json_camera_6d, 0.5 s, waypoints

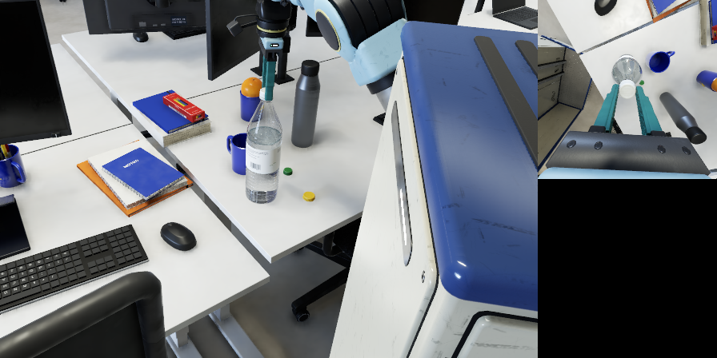R -4 -205 1089, -7 78 62, -17 -62 76, 30. Camera 824, 5 -79 -62
{"arm": {"position": [-0.004, -0.205, 1.089], "rotation": [-0.983, 0.058, -0.176, -0.174, -0.621, 0.765], "gripper": 0.030}}

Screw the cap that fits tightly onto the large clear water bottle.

{"arm": {"position": [-0.004, -0.190, 1.098], "rotation": [-0.999, -0.046, -0.024, 0.010, -0.620, 0.785], "gripper": 0.001}}
